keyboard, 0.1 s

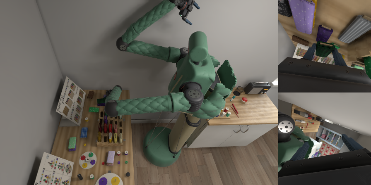R 462 497 1212, 84 52 16, 34 -74 58, 110. L -207 1370 1040, -59 81 -4, 20 10 -97, 55. Base. Camera 1462, 8 76 65, 99 -10 0

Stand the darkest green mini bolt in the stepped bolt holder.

R> s1 L> a1 r9 s6 i6 q6 j1 x10
